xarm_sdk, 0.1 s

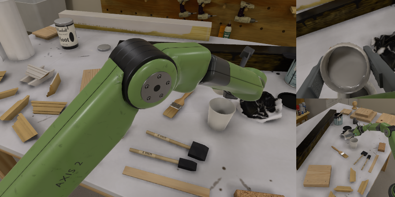R 598 -268 141, 84 16 -52, 19 -98 0, 70. Camera 11 -240 504, 72 29 -64, 37 -93 0
arm.set_servo_cartesian([597.8, -267.5, 140.6, -180.0, -58.5, 10.8])
arm.set_gripper_position(571)

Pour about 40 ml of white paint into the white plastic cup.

arm.set_servo_cartesian([597.4, -267.0, 137.2, -179.6, -62.2, 10.4])
arm.set_gripper_position(491)
